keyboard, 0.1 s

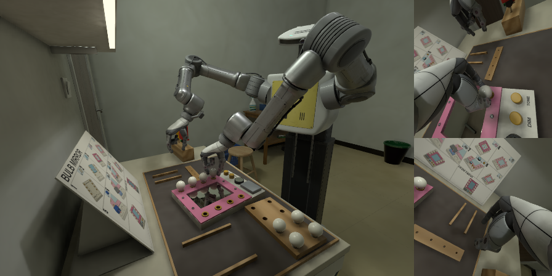R -155 306 837, 0 100 0, -90 0 -43, 25, tips 14 22 134, 16 79 135, 7 47 80, -11 43 71. L 9 360 695, 0 100 0, 94 0 -33, 16, tips 15 -28 134, 16 -71 135, 7 -48 68, -11 -47 60. Base. Camera 426, -1 29 96, 100 5 0

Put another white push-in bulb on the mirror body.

L> x13 thumb 0 7 1 index 0 -6 1
